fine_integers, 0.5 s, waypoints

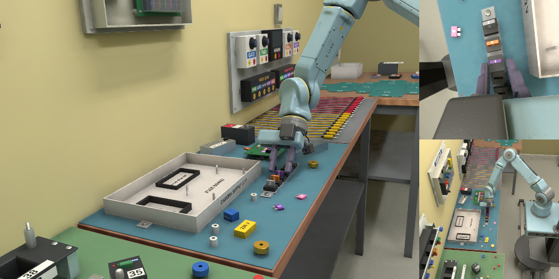R 489 34 26, -2 63 -78, 100 0 -3, 28. Base. Camera 230 855 342, 47 -84 -27, -88 -47 -6
48865,3374,2644,-18308,-18105,-6168,2766,0,0,0

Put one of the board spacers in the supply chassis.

49316,6664,4708,-19360,-19300,-4745,2166,0,-62,0
